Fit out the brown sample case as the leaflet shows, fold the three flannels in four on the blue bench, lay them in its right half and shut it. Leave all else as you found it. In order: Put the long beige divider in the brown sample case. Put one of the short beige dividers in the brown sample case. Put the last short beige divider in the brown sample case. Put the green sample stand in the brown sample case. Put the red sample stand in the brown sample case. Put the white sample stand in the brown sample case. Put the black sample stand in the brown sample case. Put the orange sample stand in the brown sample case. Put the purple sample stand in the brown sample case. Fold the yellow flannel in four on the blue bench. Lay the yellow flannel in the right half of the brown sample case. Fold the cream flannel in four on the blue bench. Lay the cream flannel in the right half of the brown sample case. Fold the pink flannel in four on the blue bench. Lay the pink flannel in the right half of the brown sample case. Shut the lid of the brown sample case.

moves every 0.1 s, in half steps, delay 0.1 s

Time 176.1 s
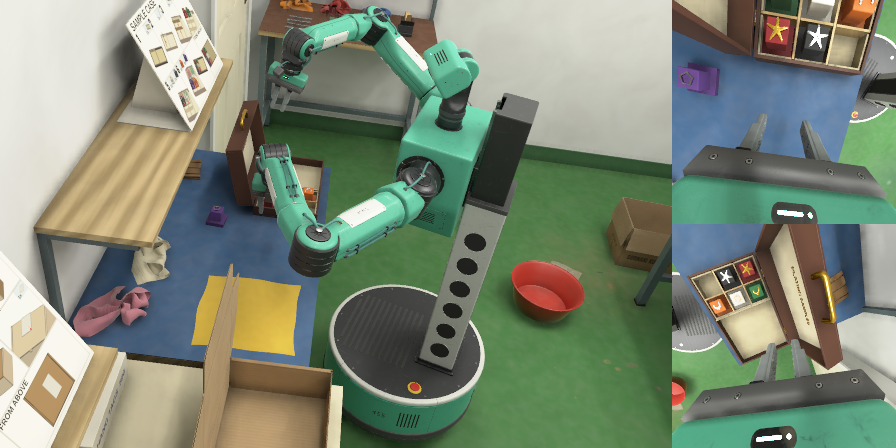C538 R491739697480598502405481524021e559692770 L489786624502598518600500491050e521733528

R545516509499506490500 L436508509502502501500
R544522508499506490500 L431510510502502501500
R543526509497506489500 L429512514502504501500
R543532509499506490500e508508515 L428512516
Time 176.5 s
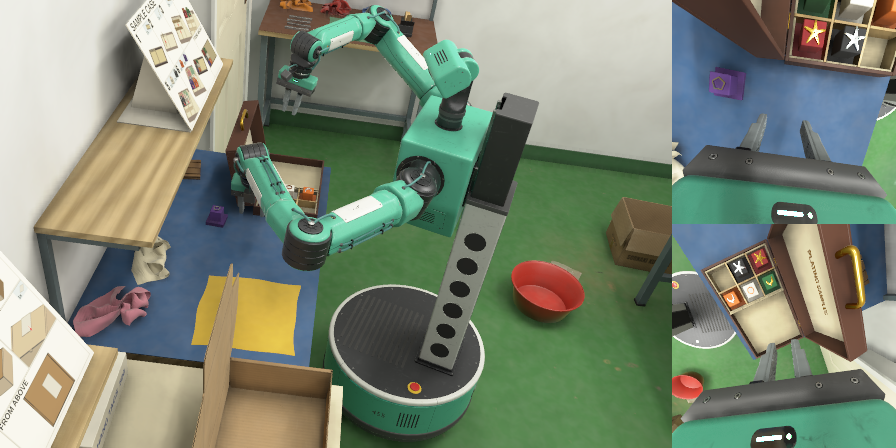C538 R499742698487599501405487528021e561693773 L476788625502598519599500489050e517733531

R541534508499508490500 L429510518502502501500
R540536506499508490500 L434510521e465498540
R536540508499506490500 L444508529502500501500e466492543
R534538509499504490500 L453506536
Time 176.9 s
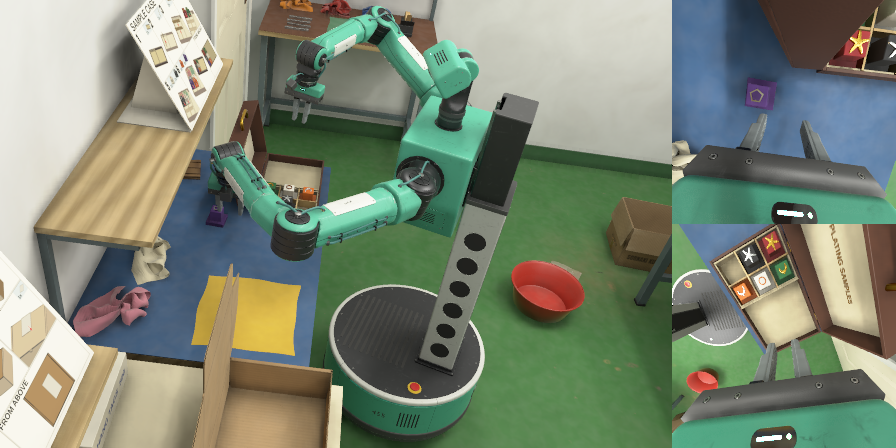C538 R508751700495600500406495533021e563695777 L459792629503598520599499487050e508732541

R526530507499504493500 L465502536
R520522504500504496500 L476502528
R512510502499502497500 L490500515
R506502501
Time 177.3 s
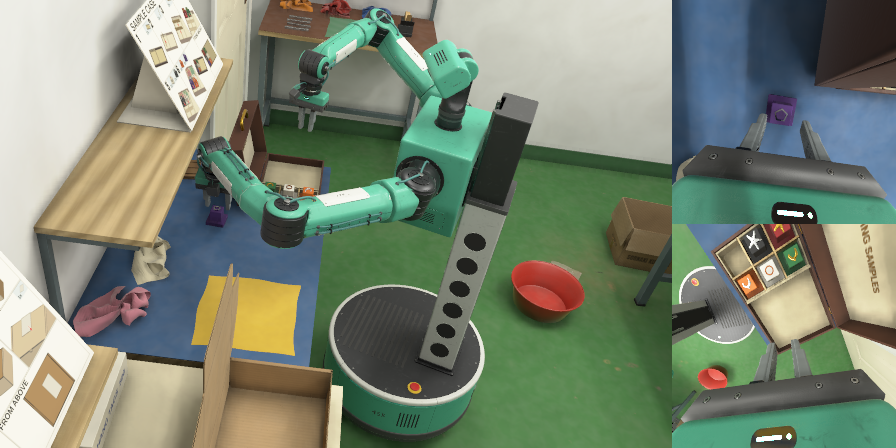C538 R512757701499600500407499536021e563698779 L452793635503598520599500487050e503732547

hold
hold
L503502499
L503508499
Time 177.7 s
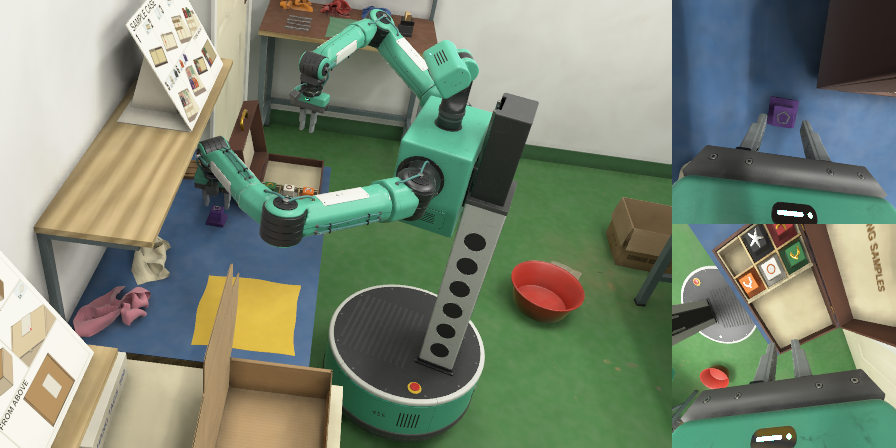C538 R513758701500600500407500536021e563698779 L452793636503598520599500487050e503732548

L503514499
L502518501
L501520503
L503518504
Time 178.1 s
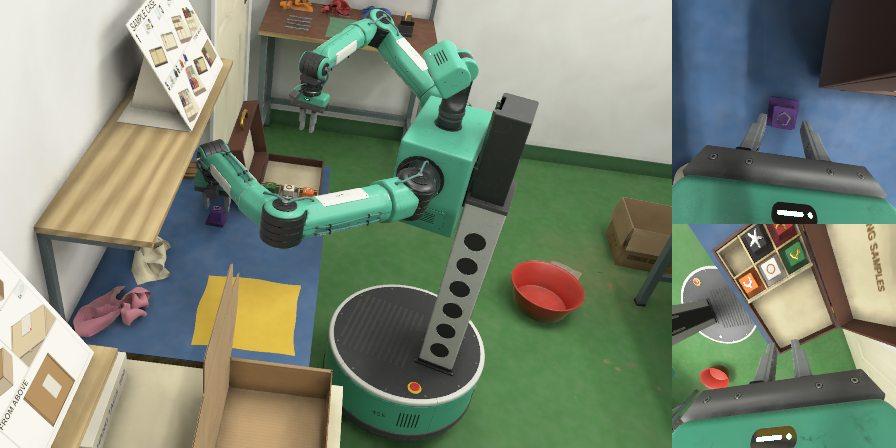C538 R513758701500600500407500536021e563698779 L452796635503598520599500487050e503733548

L504514505
L504510505
L503504504
hold
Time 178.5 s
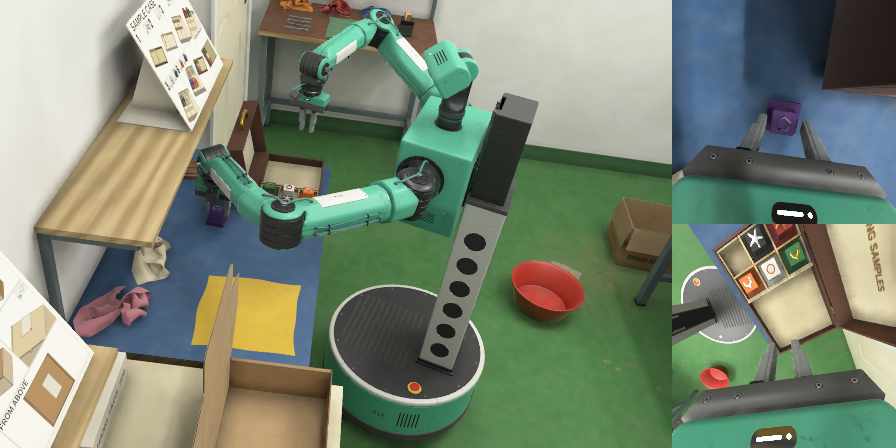C538 R513758701500600500407500536021e563698779 L452800636503598520599500487050e502735548

hold
L502498501502500501460
L502498501502500501460
L502498501500500500460
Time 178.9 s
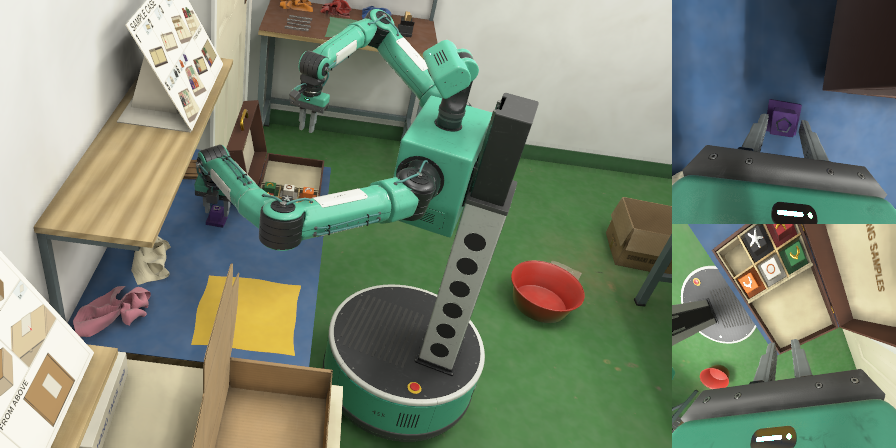C538 R513758701500600500407500536021e563698779 L452800636502598521599500487036e502735548

L502498501500500500490
L502496501500500500490
L503496499499500502490
hold
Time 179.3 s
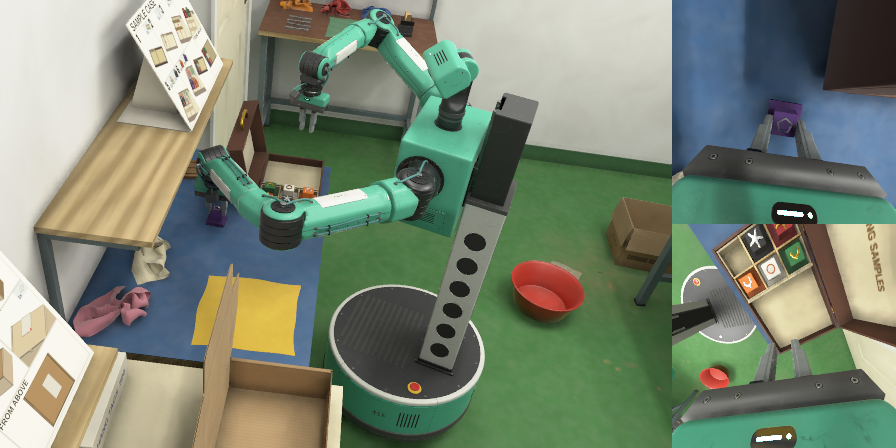C538 R513758701500600500407500536021e563698779 L452800636502598521599500487033e502735548

L504498502
hold
hold
hold
L510486494
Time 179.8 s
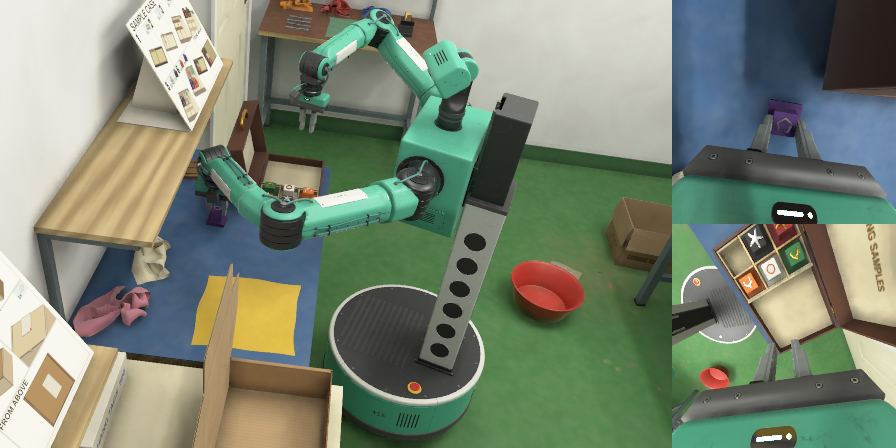C538 R513758701500600500407500536021e563698779 L452800636502598521599501487033e502735548

L518472487501498498500
L530462482e516486479
L542462482498496499500e520482475
L558466486
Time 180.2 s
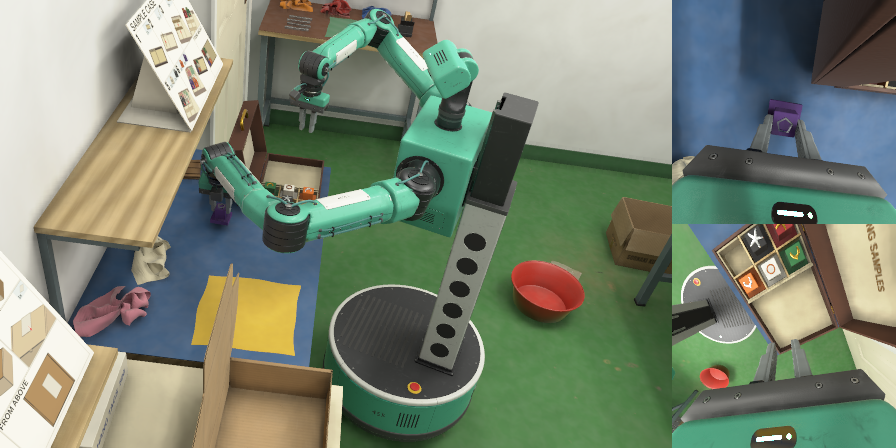C538 R513758701500600500407500536021e563698779 L458794633502598521599500489033e506732543

L568472487500498500500
L575474488501498498500
L579480488
L582484492500498500500
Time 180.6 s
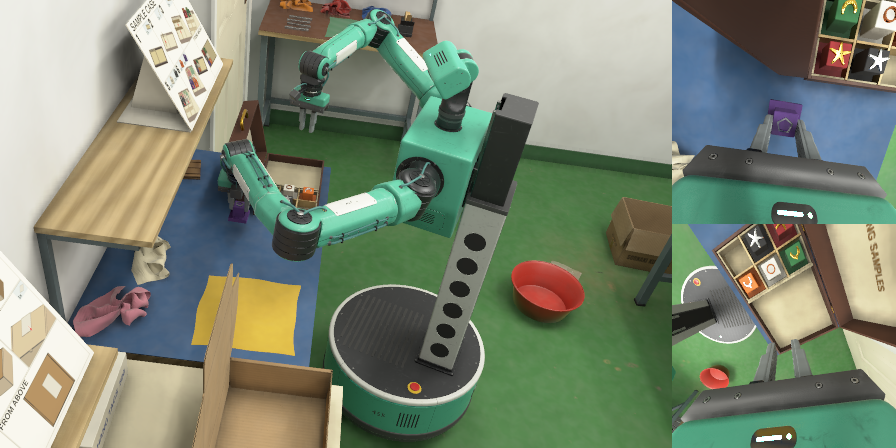C538 R513758701500600500407500536021e563698779 L471789631502598521600500491033e511732537

L582486492500496500500e527498471
L583488493e526498473
L584492495e522500480
L589496500e519500485
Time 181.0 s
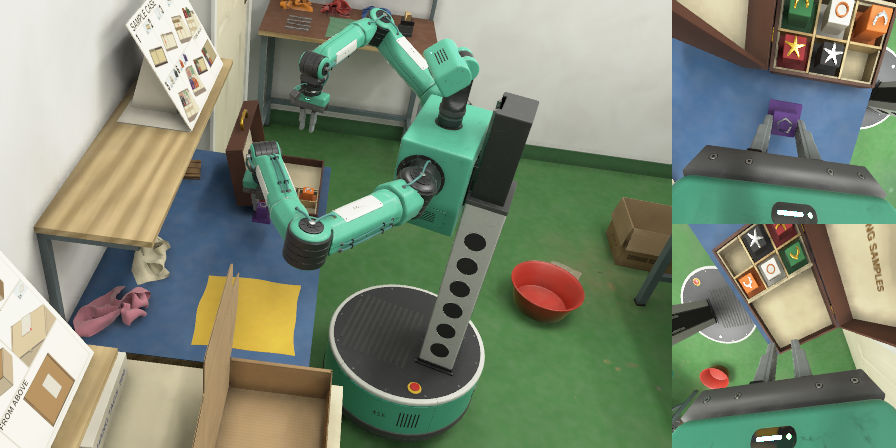C538 R513758701500600500407500536021e563697779 L488787629501598521600500493033e518732530

L590494505498498499500e512498491
L585492514
L575494520
L560498532501500498500
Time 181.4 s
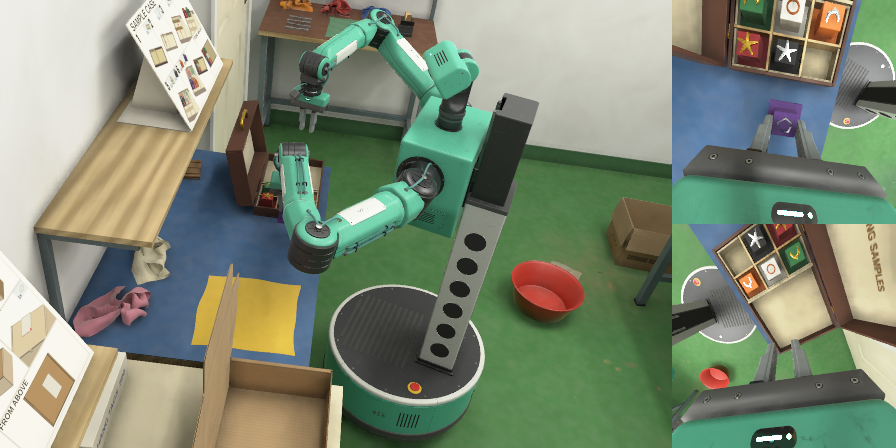C538 R513758701500600500407500536021e563698779 L508786631501598520600500494033e520732528

L547500543
L536502560
L532504572
L525506572e439480580
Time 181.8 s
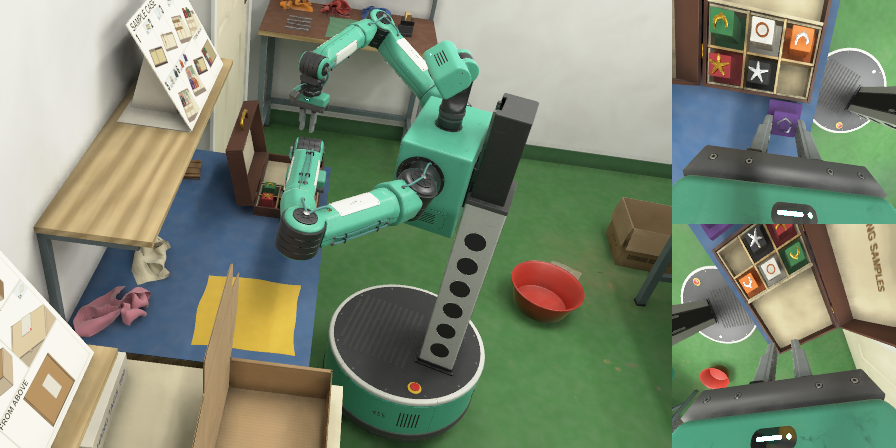C538 R513758701500600500407500536021e563698779 L516787643502598520600500494033e509728540

L517510566e449482575
L507512551501500503500
L503512536
R503498499 L501506519
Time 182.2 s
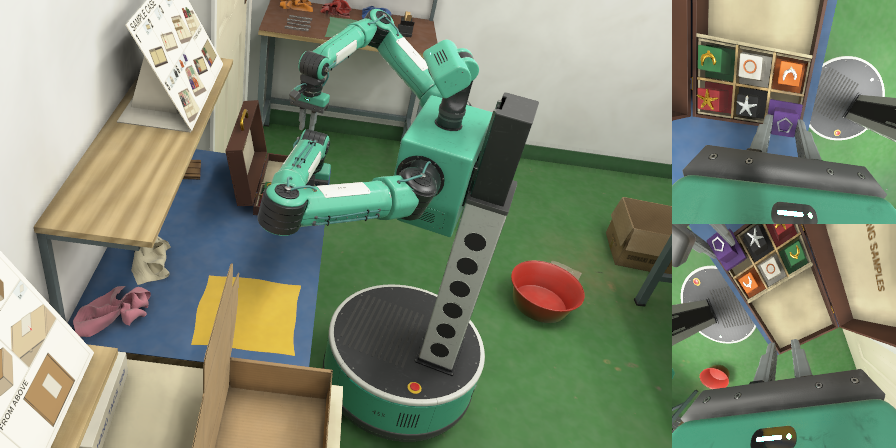C538 R513758701500600500407500536021e563698779 L518789654501598520600500494033e502726551

hold
L502498501
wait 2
L502500501
L502502501
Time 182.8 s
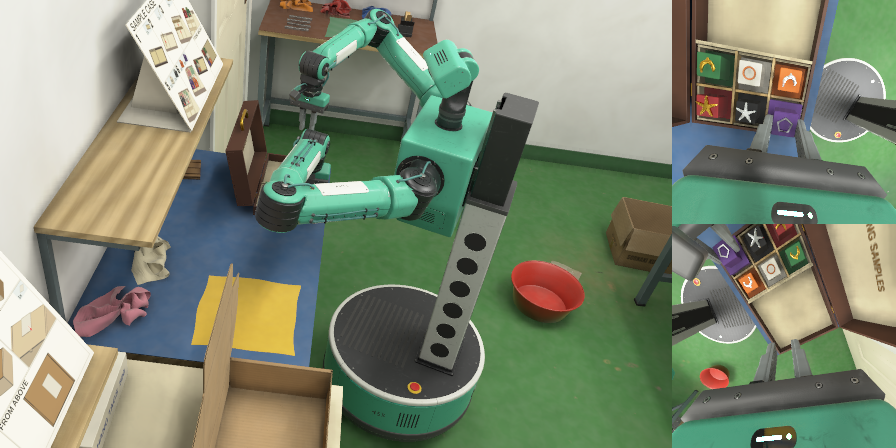C538 R513758701500600500407500536021e563698779 L518790656501598521600501494033e500726554

L503504499
L503504499
L502506501
L502506501
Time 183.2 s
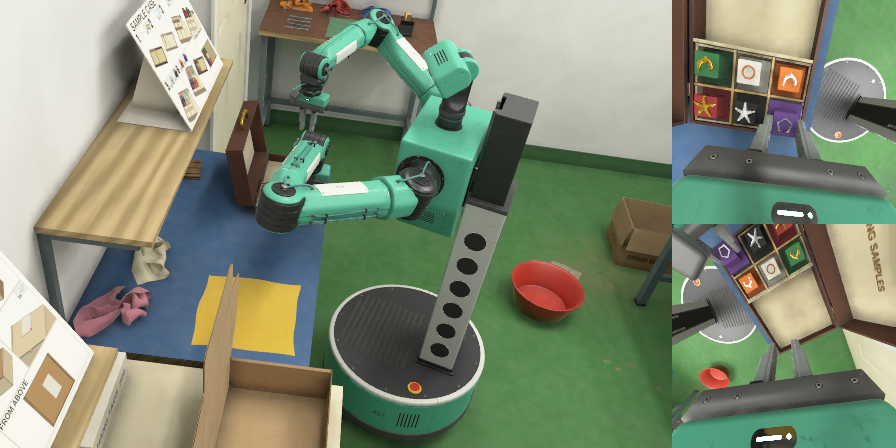C538 R513758701500600500407500536021e563698779 L518791655501598521600501494033e500727554

L502504501
L502504501
L502506501
L502506501
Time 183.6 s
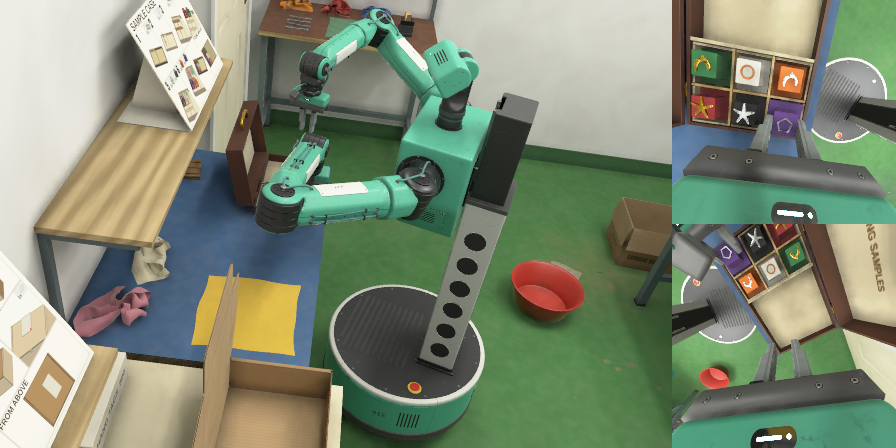C538 R513758701500600500407500536021e563698779 L518793655501598521600501494033e500728554

L502506501
L502508501
L503508499
L503508499
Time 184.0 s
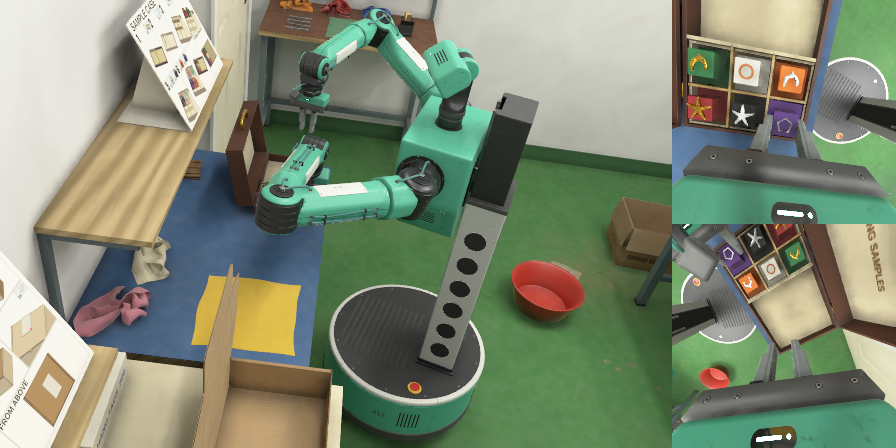C538 R513758701500600500407500536021e563698779 L518795656501598521600501494033e499728554

L502506501
L502506501
L502506501
L502504501
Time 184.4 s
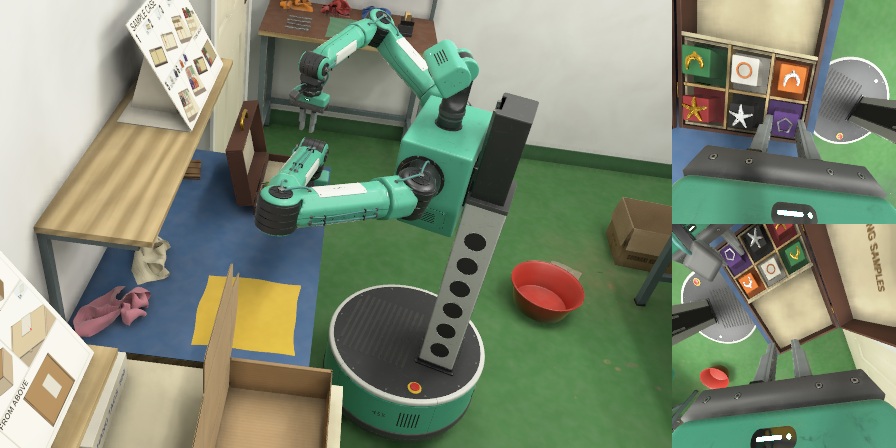C538 R513758701500600500407500536021e563698779 L518796655501598521600501494033e499729554

L504502502
L504502502
L503502499
L503502499
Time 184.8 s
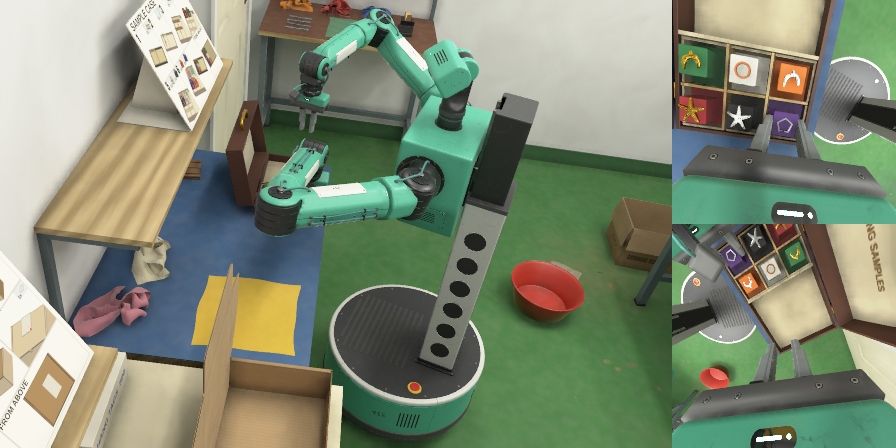C538 R513758701500600500407500536021e563698779 L518798655501598521600501494033e499730554

L502504501
L502504501
L502498501
hold
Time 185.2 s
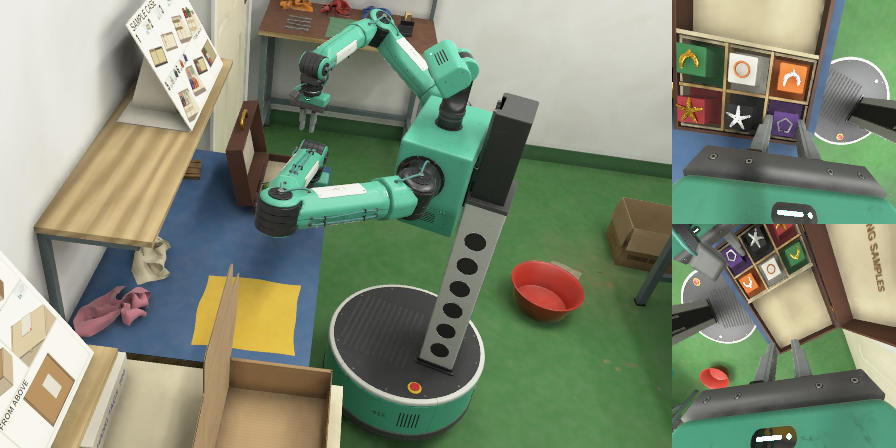C538 R513758701500600500407500536021e563698779 L518798655501598521600500494033e499731554

hold
hold
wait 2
L502498501500500500511
hold
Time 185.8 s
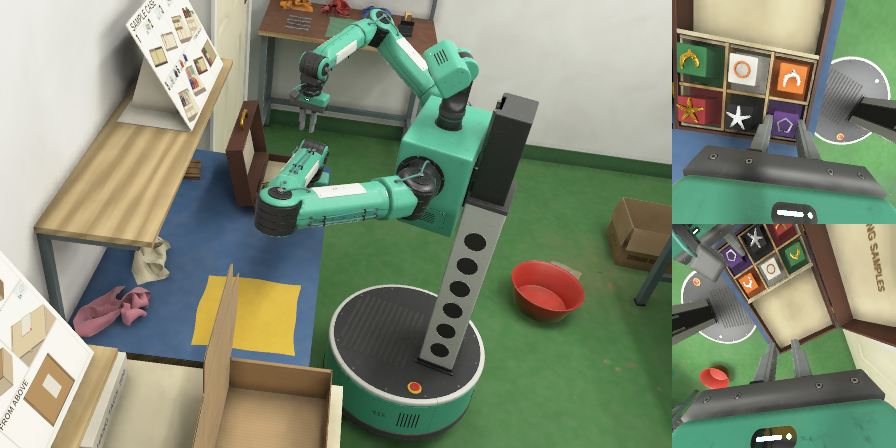C538 R513758701500600500407500536021e563698779 L518798656501598521600501494039e499730554

hold
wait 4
R502490501e498494499 L502490501e499492502
R502478501e498482499 L502478501e499480502
R504464500e498470499 L503464499e499468502
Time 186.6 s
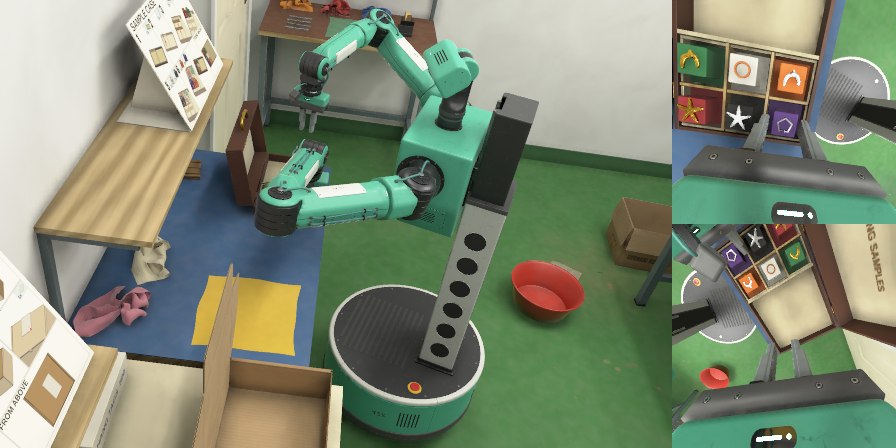C538 R513756701500600500407500536021e563696779 L517796656501598521600501494044e499728554

R504454500e498462499 L504454500e499462502
R502446501e500456500 L502446501e500456500
R502450501e498458499 L502452501e499456502
R504454502e498460499 L502454501e499456502
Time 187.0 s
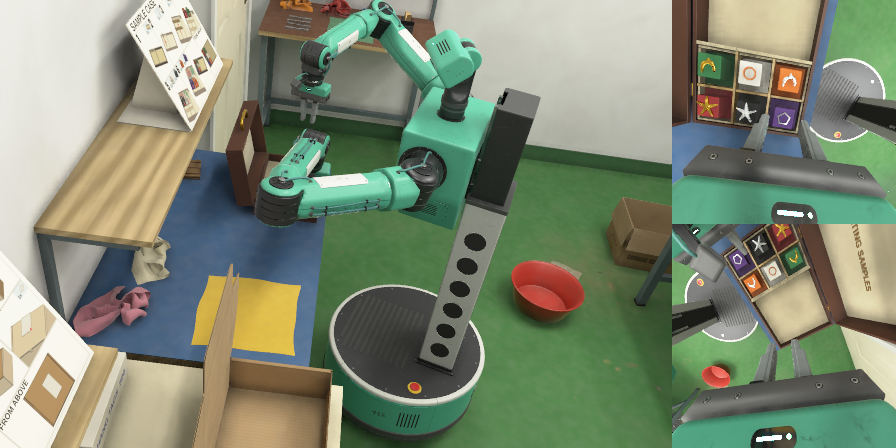C538 R513748701500600500407500536021e563689779 L518788656501598521600501494044e499722554

R504460502e498462499 L502458501e499460502
R502458501e498462499 L502458501e499462502
R502460501e497464501 L503462499e499462502
R502456501e498460499 L503458499e499460502
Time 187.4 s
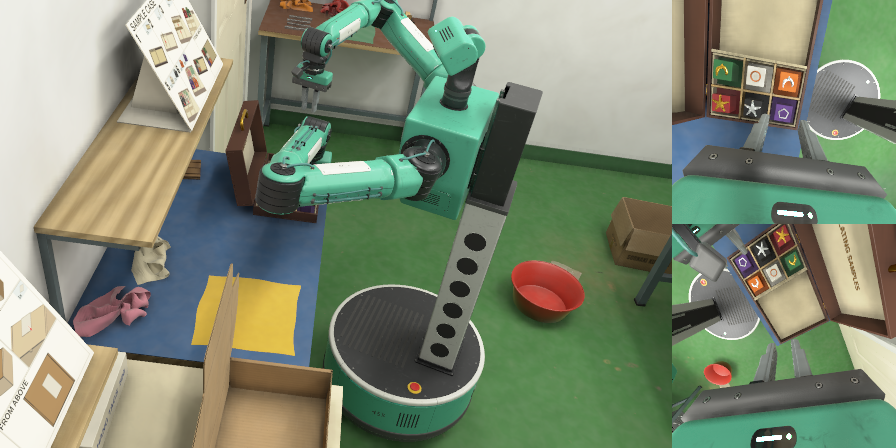C538 R513737701500600500407500536021e563678779 L518778656501598521600501494044e499710554

R504456502e498460499 L502456501e499460502
R504458500e498462499 L502456501e499460502
R504460500e497464501 L504460502e499462502
R502460501e497464501 L504460502e499462502
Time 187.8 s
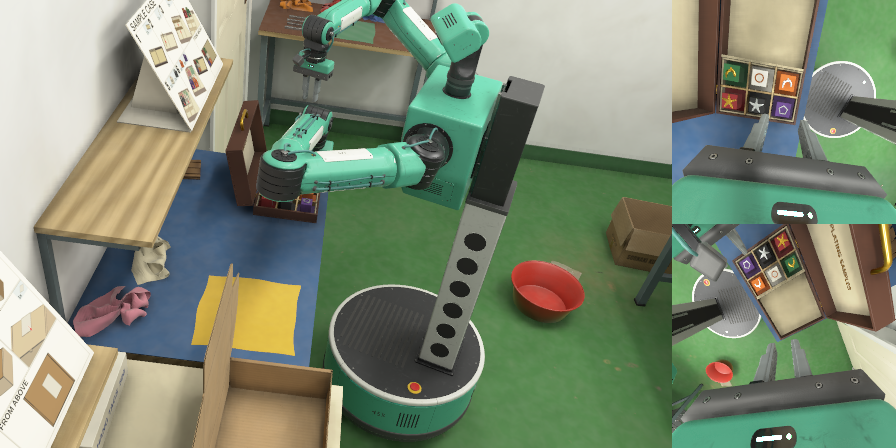C538 R513730701500600500407500536021e563671779 L517770655501598521600501494044e499703554

R502460501e498462499 L502460501e499460502
R502460501e498464499 L503460499e499462502
R504464500e497466501 L503462499e499464502
R504474502e495468502 L502472501e496468503
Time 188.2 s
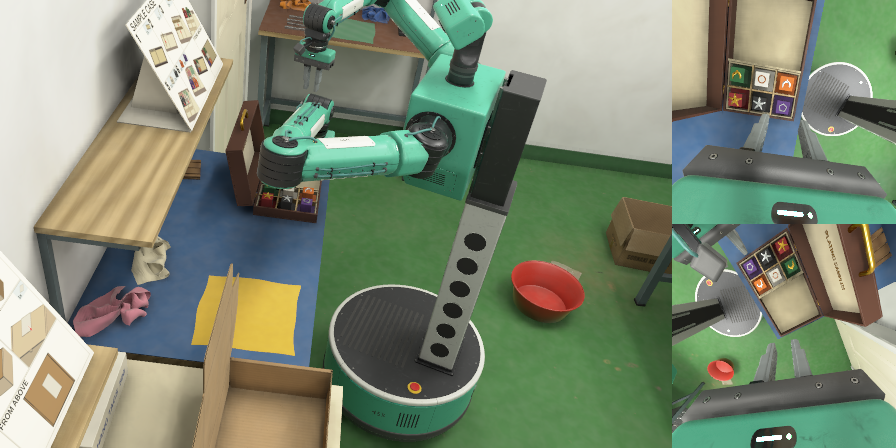C538 R513721701500600500407500536021e563662779 L518761655501598521600501494044e499695554

R502486501 L502486501
hold
hold
hold
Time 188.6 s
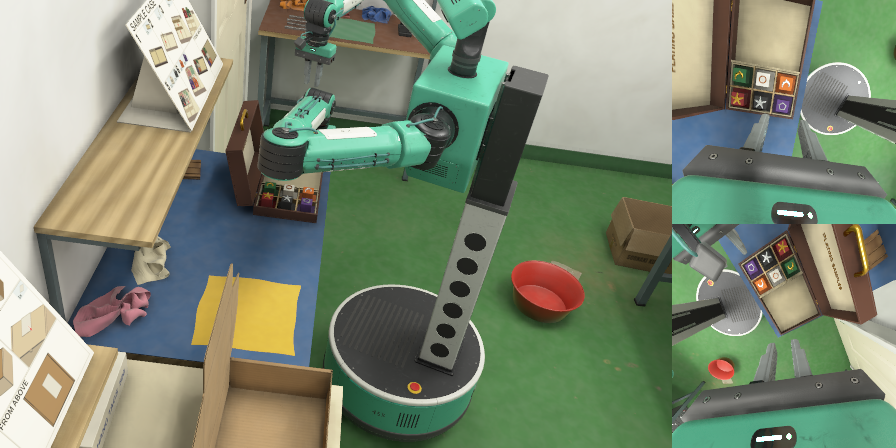C538 R513718701500600500407500536021e563658779 L518758655501598521600500494044e499691554

hold
hold
B499504502
B496512507
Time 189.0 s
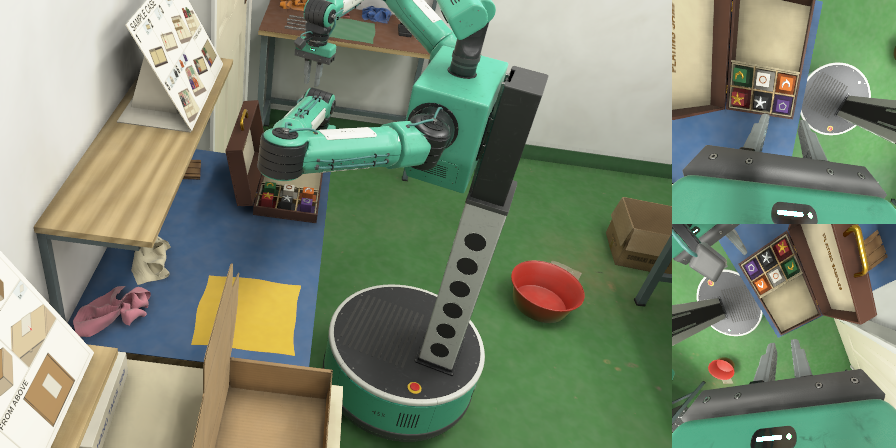C538 R513718701500600500407500536021e562658779 L518758655501598521600501494044e499691553

B493523514
R503496490 B489535521
B486544527
B484552531
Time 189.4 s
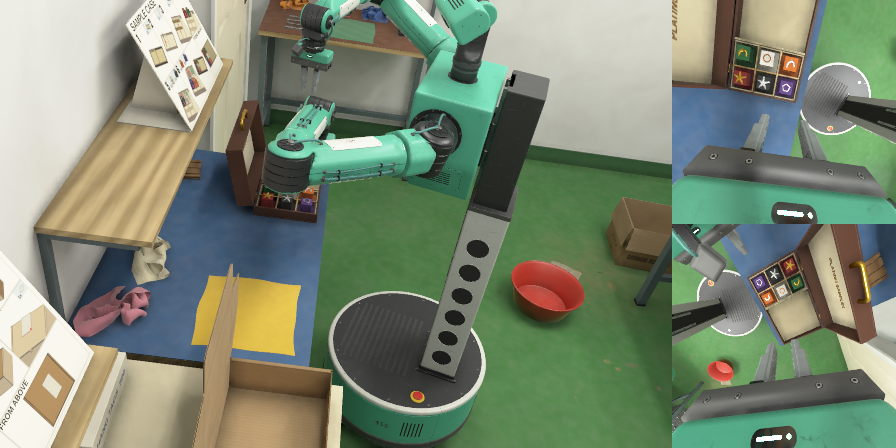C538 R510718680500600499405500530021e555658760 L517758635499598520600501500044e505691532

B482557534
B480561537
B479562538
B479562538
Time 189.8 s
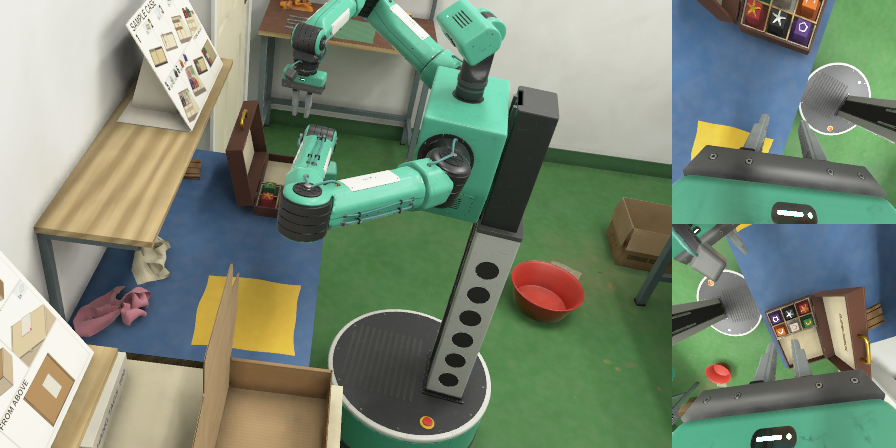C538 R507718645500600500402500521021e546658735 L518758601498598520600501509044e514691503

B480560536
B482555534
B485549530
B487540525
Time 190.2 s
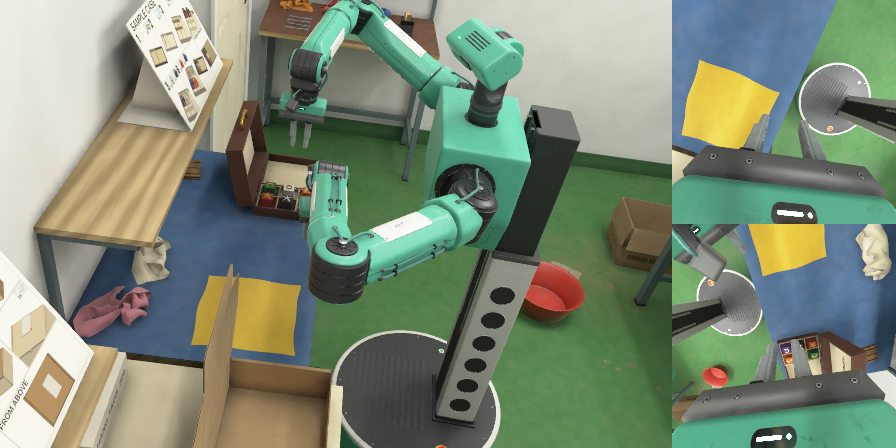C538 R508718606500600500401500511021e537658699 L524758563495598521598501520044e530691465

B490531519
B494519512
B498509505
hold
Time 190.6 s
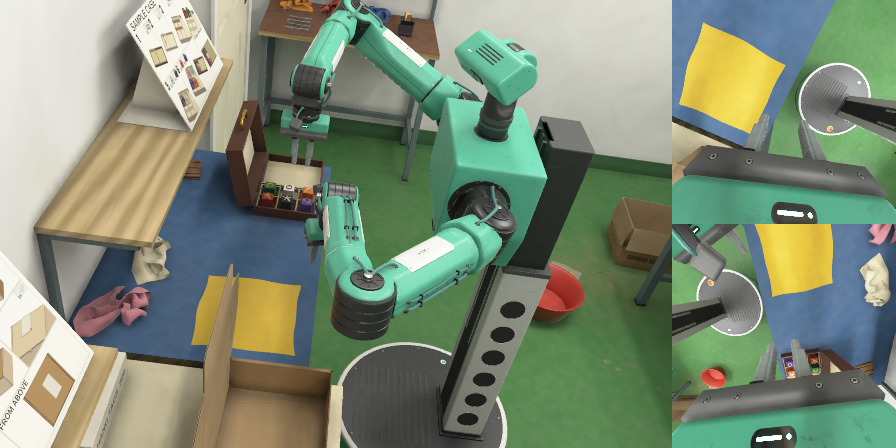C538 R510718588500600500400500506021e533658679 L528758546494598520597501524044e540691445

hold
hold
hold
R494508494500500500519 L492502494500502500497
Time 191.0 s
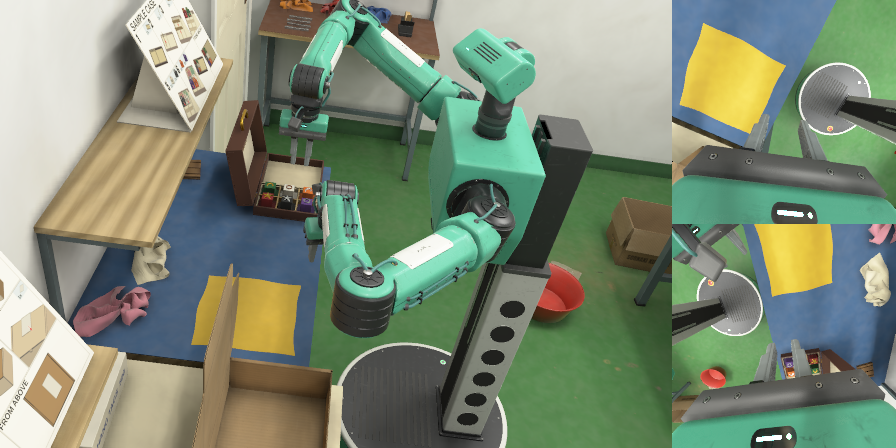C538 R509718589500600500400500506021e533658678 L528758547494598520597501524044e541691445

R480524494 L478508490497504501500
R465538493 L462514486494506499500
R458546489 L452518483494508499500
R456554485 L446522478493508501500
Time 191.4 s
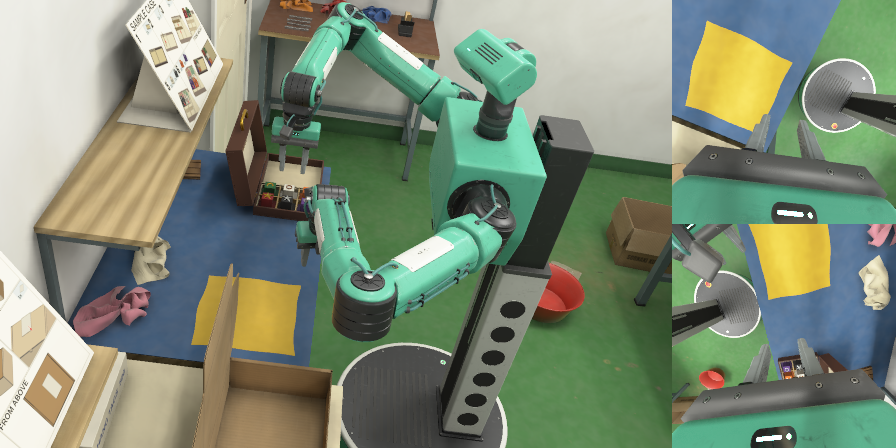C538 R503725586501600500400501506040e530663675 L520761544496598517598501520041e541692444

R454558484 L445526475493508501500
R455560483 L445528475491508500500
R454562484501500503500 L444528477491510500500e486504513
R455564487 L443528479493510501500e486502513
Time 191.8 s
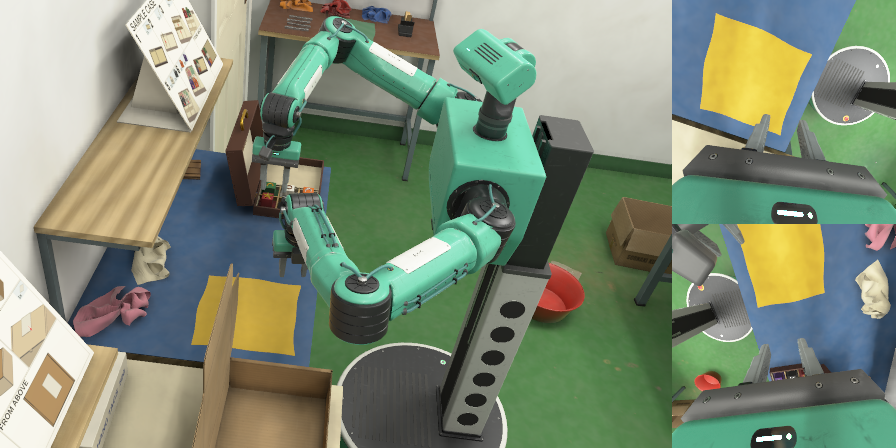C538 R492739582501600500400501506040e524671669 L508767538497599512599501513041e539694446

R457564488 L445528480493508501500
R459564487 L448530479491508500500
R462564486 L446532478491510500500
R463564489e484540466 L445532480493510501500
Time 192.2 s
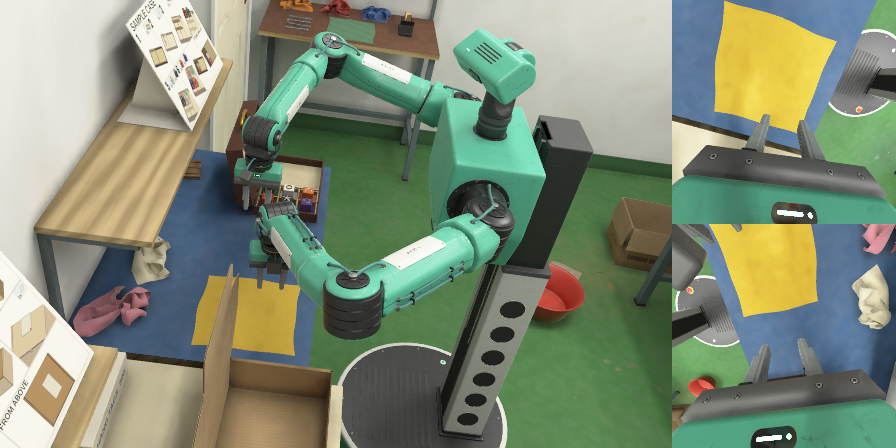C538 R484751579500600500400500506040e521678664 L497773533499600507600501507041e537695448

R464566487e485542465 L447534481493508501500
R465566488e487544466 L450534480493508501500
R467566489 L449534481493510501500
R468566492 L449534481491510500500
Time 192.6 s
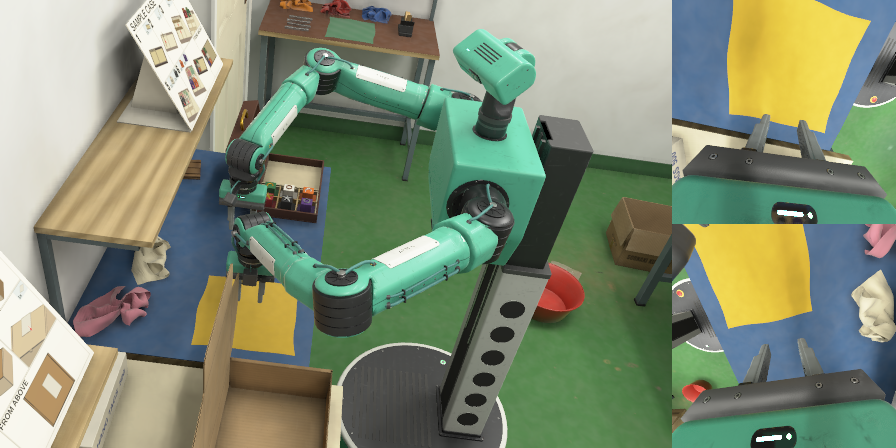C538 R475766576500600500400500506040e518686657 L485781528500600502600500500041e533698452

R469568490499498502500 L449534481491508500500
R471568491 L450536482495506502500e476512528
R473570490 L452540483
R473570490497500501500 L452540483497500501500
